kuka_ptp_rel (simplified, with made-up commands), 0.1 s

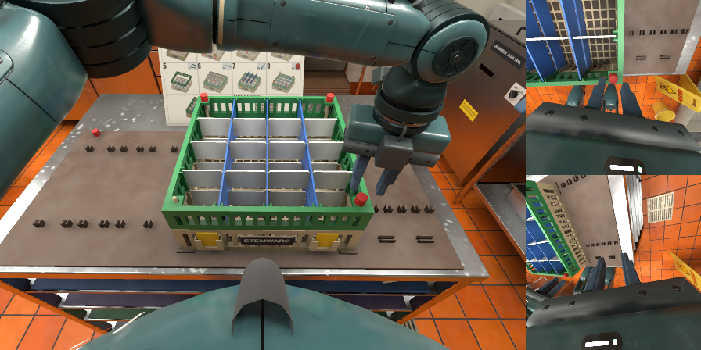R joints 114 65 -109 63 118 -97 0, 488 -463 250, 0 34 -94, -1 -94 -34, 28. L joints 110 -14 -100 76 112 -81 71, 365 -163 199, 0 0 -100, -27 -96 0, 28. Torso joints 467. Base. Head 0 48. Camera 108 0 503, 67 0 -74, 0 -100 0

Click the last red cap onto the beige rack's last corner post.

R: PTP_REL {A1 0.13, A2 0.06, A3 0.01, A4 0.32, A5 -0.06, A6 0.01, A7 0.26}
L: PTP_REL {A1 0.06, A2 0.23, A3 0.03, A4 0.35, A5 -0.02, A6 0.09, A7 0.11}
SET_base({forward -0.4, left 1.6, turn_left 0.00})
